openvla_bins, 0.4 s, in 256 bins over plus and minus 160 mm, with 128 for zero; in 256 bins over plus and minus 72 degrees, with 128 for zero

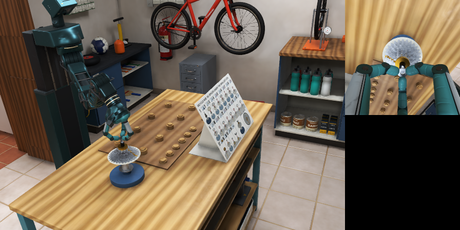R -208 98 1307, 7 89 45, -78 -23 58, 17, tips 0 -17 136, 15 8 136, -15 8 136. Base. Camera 849, -7 -89 -45

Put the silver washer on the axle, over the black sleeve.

128 130 129 128 128 128 3 128 128 128 128 128 128 128 128 128 128 128 128
